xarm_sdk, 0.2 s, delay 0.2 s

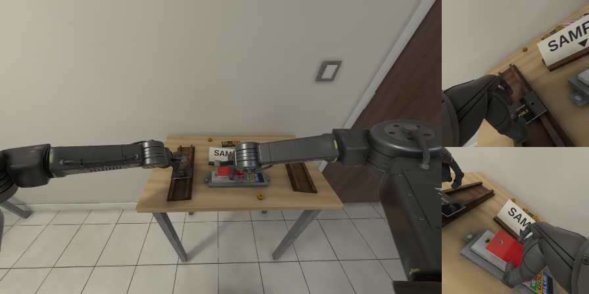R 526 -45 59, -1 15 -99, 100 -1 -1, 29, tips 13 11 91, 13 68 91, 5 38 54, -9 34 49, -17 32 45. L 555 152 46, 1 -16 -99, -100 -7 0, 33, tips 12 -8 92, 13 -71 92, 6 -37 62, -8 -34 55, -18 -32 50. Base. Camera 140 -1 506, 77 -2 -64, -2 -100 0
right.set_servo_cartesian([526.2, -44.8, 58.7, -179.6, -8.7, 89.4])
right.set_gripper_position(304)
right.move_thumb(13.1, 11.4, 91.1)
right.move_index(13.3, 67.6, 91.4)
right.move_middle(5.0, 37.9, 53.9)
right.move_ring(-8.6, 34.5, 49.4)
right.move_little(-17.2, 31.8, 45.3)
left.set_servo_cartesian([554.7, 151.9, 46.5, 179.7, -9.3, -86.0])
left.set_gripper_position(346)
left.move_thumb(12.3, -8.3, 92.3)
left.move_index(13.2, -70.8, 92.5)
left.move_middle(5.5, -36.6, 62.1)
left.move_ring(-8.2, -33.9, 55.1)
left.move_little(-18.1, -32.4, 49.6)
base.move(0.0, 0.0, 0.0)

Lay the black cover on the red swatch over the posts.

right.set_servo_cartesian([527.7, -20.2, 55.5, -179.8, -8.9, 89.7])
right.set_gripper_position(147)
right.move_thumb(13.1, 15.7, 90.3)
right.move_index(13.5, 63.1, 90.8)
right.move_middle(5.0, 37.9, 53.8)
right.move_ring(-8.9, 34.7, 49.1)
right.move_little(-16.6, 31.7, 45.4)
left.set_servo_cartesian([554.6, 151.7, 46.6, 179.7, -9.3, -86.0])
left.set_gripper_position(347)
left.move_thumb(12.5, -7.8, 92.2)
left.move_index(13.2, -70.6, 92.0)
left.move_middle(5.6, -36.9, 61.7)
left.move_ring(-8.2, -33.9, 55.2)
left.move_little(-17.6, -32.5, 49.2)
base.move(0.1, 0.1, 0.0)
